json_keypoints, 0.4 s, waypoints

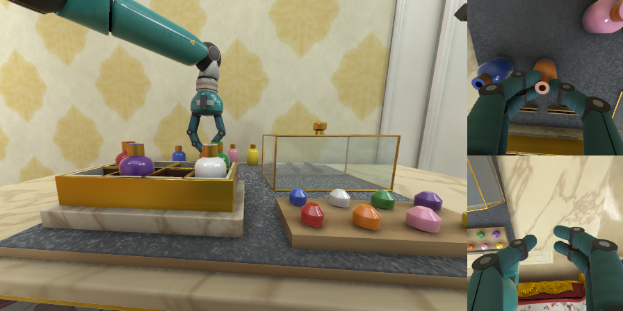R 455 -377 1018, -2 -1 -100, 0 -100 1, 21, tips 0 -19 145, 12 19 146, -12 19 147. L 619 124 882, 0 4 -100, 1 -100 -4, 8, tips 0 13 145, 12 -13 146, -12 -13 147. Base. Head 5 8. Camera 182 8 919, 99 9 -14, 9 -100 0
{"right": {"points": [456.5, -375.7, 1138.3, 454.5, -356.7, 1018.0, 454.5, -398.0, 1018.6], "thumb": [0.0, -19.4, 145.0], "index": [11.5, 19.0, 146.4], "middle": [-11.5, 18.9, 146.9]}, "left": {"points": [619.0, 119.9, 1002.2, 619.0, 110.3, 881.8, 618.7, 138.6, 882.9], "thumb": [0.0, 12.6, 145.2], "index": [11.5, -13.0, 146.1], "middle": [-11.5, -12.8, 146.7]}, "base": [0.0, 0.0, 0.000], "head": [0.087, 0.140]}

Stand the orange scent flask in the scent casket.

{"right": {"points": [456.3, -375.8, 1138.4, 454.4, -356.7, 1018.2, 454.4, -398.0, 1018.7], "thumb": [0.0, -19.5, 144.9], "index": [11.5, 19.1, 146.4], "middle": [-11.5, 19.0, 146.8]}, "left": {"points": [618.8, 120.0, 1008.3, 618.8, 114.4, 888.0, 618.6, 134.4, 888.8], "thumb": [0.0, 0.6, 139.8], "index": [11.5, -4.5, 142.6], "middle": [-11.5, -3.2, 142.9]}, "base": [0.0, -0.1, 0.000], "head": [0.086, 0.139]}
